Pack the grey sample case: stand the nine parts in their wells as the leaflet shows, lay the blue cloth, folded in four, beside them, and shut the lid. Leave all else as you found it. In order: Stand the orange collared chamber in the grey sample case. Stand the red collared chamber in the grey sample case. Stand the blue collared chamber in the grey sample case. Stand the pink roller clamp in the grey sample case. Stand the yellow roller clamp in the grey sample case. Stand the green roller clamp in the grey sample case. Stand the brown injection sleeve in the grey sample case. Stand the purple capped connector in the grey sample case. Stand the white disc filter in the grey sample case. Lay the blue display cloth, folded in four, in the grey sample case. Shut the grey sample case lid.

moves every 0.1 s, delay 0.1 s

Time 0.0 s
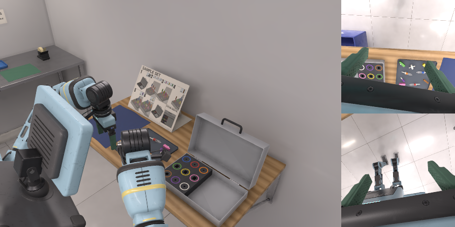C533 R477665390500600501558500419110e487648324 L436671465500600500441500581110e374644501

hold
R500497500 L500497500e504503502
R499490499e497489498 L499490499e510506505
R499482499500500499500e496481497 L499482499500500499500e514503505
R499476499501500499500e496477499 L499475499501500499500e512496502
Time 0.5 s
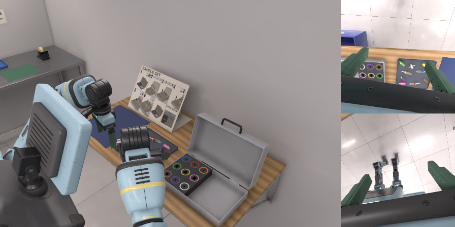C533 R477663390500600501558500419110e487646323 L436669464500600500441500581110e376645502

R499472500e496477501 L499471499e507486497
R499475499e497478501 L500476499e501481496
R499479500e497479499 L500479500e497480497
R500481500e497480499 L500481500500500500500e497480497
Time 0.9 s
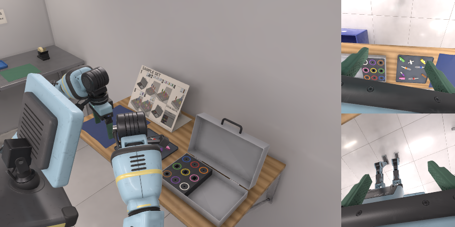C533 R476651389501600502558500419110e485636323 L435657464501600501441500581110e379640502

R500482500e497481499 L500482500e497481497
R500483500e498482500 L501484501e497482497
R502488501e498483499 L501489501e497484498
R503497502499500501500e499490499 L502497501499500501500e498491500
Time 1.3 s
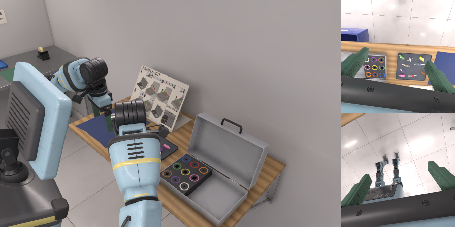C533 R476642389501600502558500419110e484627323 L435648464501600501441500581110e378631500

R502503502 L502503502
hold
R500498500 L500498500
hold
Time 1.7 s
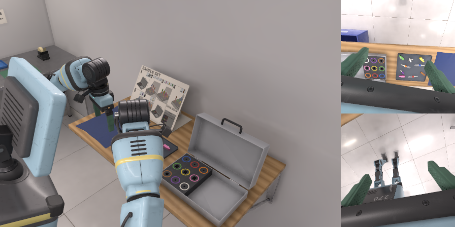C533 R477643390500600500558500419110e484625323 L436649465500600500441500581110e378630500

hold
B506501499
B518502496
B532502493
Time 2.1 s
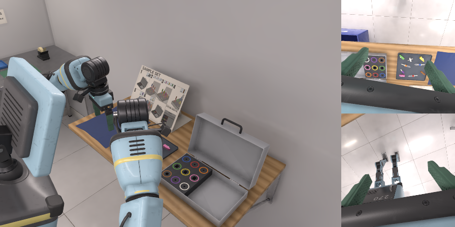C533 R477642390501600501558500419110e484625323 L437648465500600500441500581110e378629501

B544503490
B553504488
B558505487
B558505487
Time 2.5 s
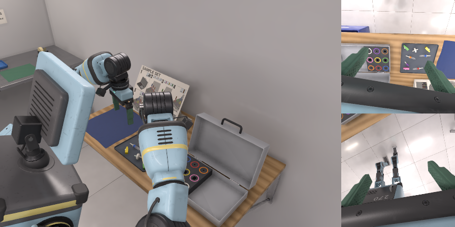C533 R494643400500600501555500417110e496625332 L456648477500600500444500583110e396629512

B555505487
B548504488
B538503491
B525502494
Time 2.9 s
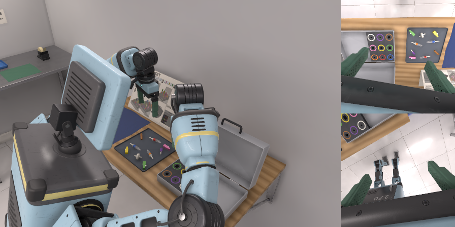C533 R514643412500600500552500415110e513625343 L478648489500600500447500585110e420629527

B511501497
hold
hold
hold
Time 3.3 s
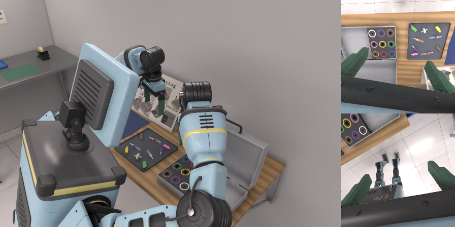C533 R517643413500600500551500414110e518625346 L482648491500600500448500585110e427629531

hold
hold
hold
hold
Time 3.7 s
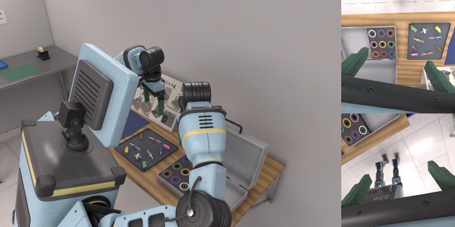C533 R517643413500600500551500414110e518625345 L482648491500600500448500585110e426629531

hold
L501501500
L503501501500500499500
L505502501499499497500
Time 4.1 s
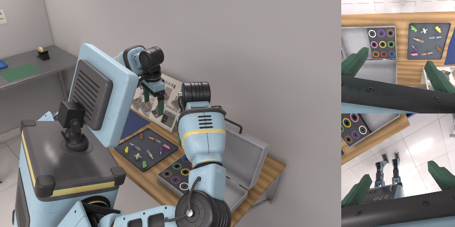C533 R516642413500600501551500414110e518625345 L482648491500600500448500585110e426629531

L508502500499498496500
L511503501499498495500
L515504502499497493500
L518505502498497491500
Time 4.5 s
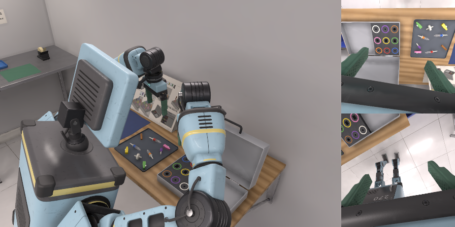C533 R516642413500600501551500414110e518625345 L486650491507600498445505584110e426630531

L520505503498496489500
L522504504498496488500
L525503505498496486500
L528503506498496485500e495505506
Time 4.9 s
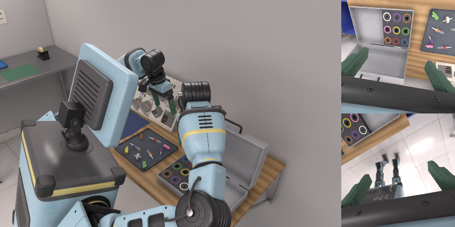C533 R516642413500600501551500414110e518625345 L496652493524597496442517580110e426633533

L530501507498497484500
R500500500 L531498507498497482500
L532496508498497481500
L533494509498498480500
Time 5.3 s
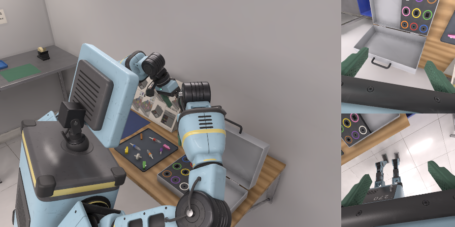C533 R517642413500600501551500414110e518625345 L509652496548588496445534576110e425637536

L533492509499498478500e494509508
L531489509499499477500
L529485509499501476500
L527483509500502476500
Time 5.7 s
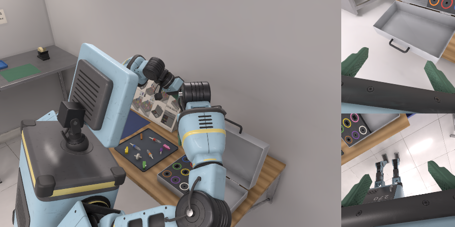C533 R517642413500600501551500414110e518625345 L522648499571570496455550574110e423641539

L523479508501502475500e492513509
L519477506502504474500e492511508
L515476505503505474500e491514509
L510475504503506474500e492514508
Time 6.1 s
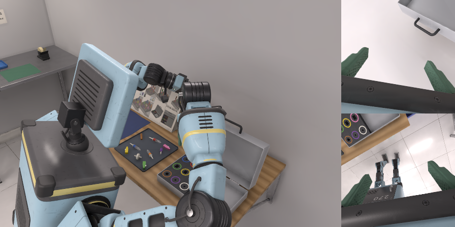C533 R517643413500600501551500414110e518625345 L533639503592539493480561576110e420647543

L505476503505507475500e491514508
L499477501507508475500e489513508
L494480499508510476500e489515508
L489484496509511477500e488516508
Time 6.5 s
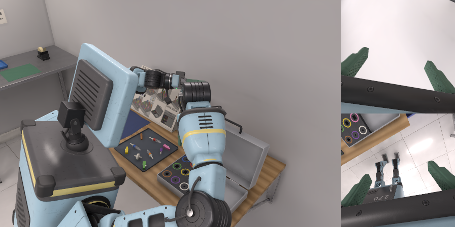C533 R517642413500600501551500414110e518625345 L535627504599498483515554582110e416653547

L486491495511511480500e487516508
L483498494513512483500e488515507
L481505492514512485500e489514506
L480514490515512489500e489514505
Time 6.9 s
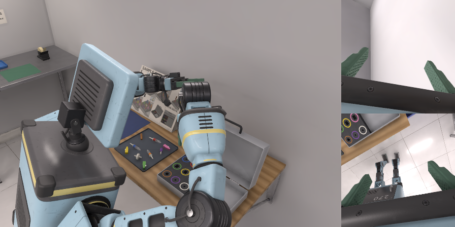C533 R517643413500600501551500414110e518625345 L528624502590476464543531585110e411659550

L478522488518514491500e487513505
L479531490518513494500e486512505
L479537492519512497500e487510504
L479543493520512500500e486510504
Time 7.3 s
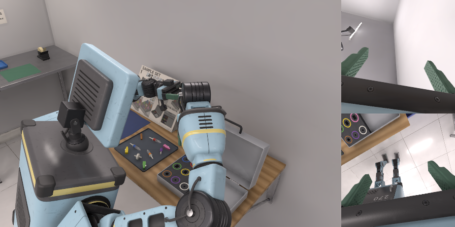C533 R517643413500600501551500414110e518625345 L520633498579477444559506581110e405665552

L479548495520512503500e488509503
L478554499521511506500e487509503
L478556503521510508500e488508502
L478558507520509510500e489507502
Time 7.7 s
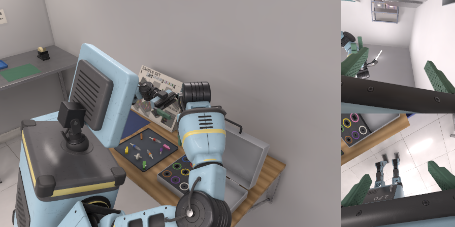C533 R517642413500600501551500414110e518625345 L510654496568500427572485567110e399669554

L477557511520508511500e488506502
L477558515520507512500e490506501
L476554519519505513500e489504501
L475553522518504514500e489505501
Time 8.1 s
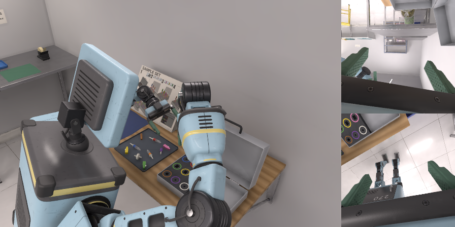C533 R516642413501600501551500414110e518625345 L499683501555537425584480551110e394673554

L475549523518503514500e490505501
L476544525517502513500e491503500
L476541526516501513500e491503500
L476536526514500513500e492503500
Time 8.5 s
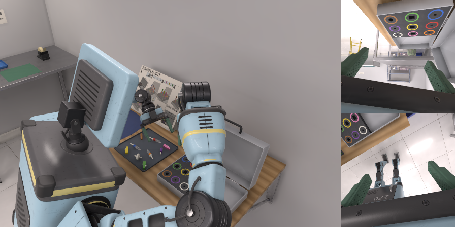C533 R516642413501600501551500414110e518625345 L488704512541565437589486543110e389675555

L477532525513500512500e493503500
L479526524512499511500e494502500
L480523522511499510500e495502500
L482520519510499509500e495502500
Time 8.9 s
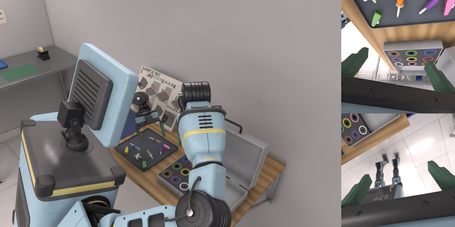C533 R517642413500600501551500414110e518625345 L478718523529582451590494542110e386676555

L484515517509499508500e496501500
L486511515507499507500e497501500
L489509512505499505500
L493507509504500503500
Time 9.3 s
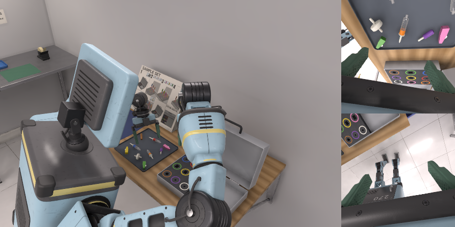C533 R517642413500600501551500414110e518625345 L472724529520590461590499543110e384677555

L496504505503500502500
L498502502
hold
hold
R501500501500500500460 L500500499500500500460
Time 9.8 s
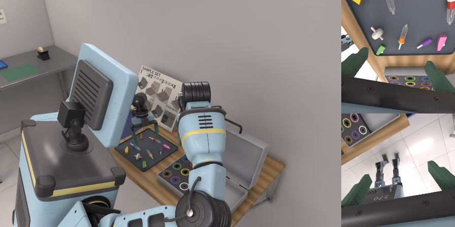C533 R517642413500600501551500414110e518625345 L470726532517592465590500544110e383677554

R504497504500500500460 L500499500500500500460
R508497508500500500460e498495507 L500499500500500500460
R514513514500500500460e503501508 L500503500499500500460
R518532519500500500460e510511509 L500508500497500499460
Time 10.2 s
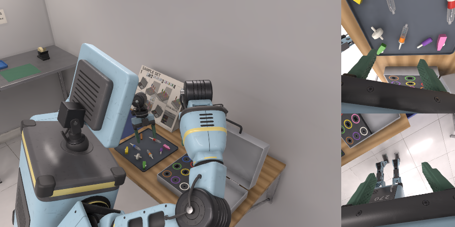C533 R518642415500600501551500414081e517624347 L470726532517592465590500544073e383677555

R522545522500500500460e513518509 L500512500494500498468
R522550523501499501460e514521509 L500514499492500497500
R520551523505496503462e515526505 L500514498491500495500
R519550524510493504500e514528500 L501513498490500494500
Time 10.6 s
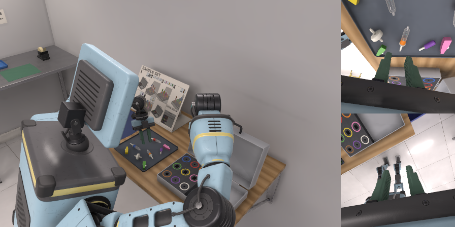C533 R527660424499600500552501414024e523631352 L470731532520588458590501544026e381679554

R518553523514491507500 L500515498490500496500
R517551523518489509500 L501511498492500496500
R514549522520487509500 L501511499494500497500
R511543519520488507500 L500510499496500499500
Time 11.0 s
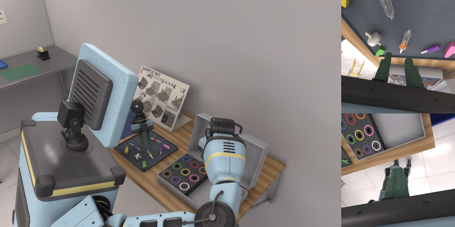C533 R535682434488597519562522425000e529646350 L470736531526580446590500543026e379683554

R507533512515492505500 L500508499
R504523506509495503500e501516492 L500507500
R501512503505498501500
R500504501
